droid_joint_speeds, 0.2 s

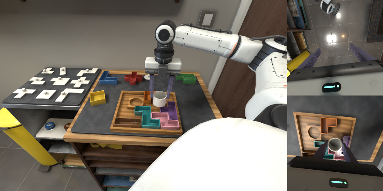R joints 93 85 -86 109 93 -97 -101, 375 -442 107, -1 1 -100, -81 -58 1, 59. L joints 11 112 -12 122 -72 79 -111, 323 417 127, 0 0 -100, -68 73 0, 128. Torso joints 360. Base. Head -48 40. Camera 128 -63 479, 52 -57 -64, -74 -67 0

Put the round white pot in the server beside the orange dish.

[-0.07, -0.75, 0.05, -0.60, -0.06, 0.01, 0.03, 0.61, -0.01, 0.00, 0.01, 0.00, 0.00, 0.00, 0.00, 0.00, 0.000, 0.000, 0.000, 0.00, 0.00, 0.00]
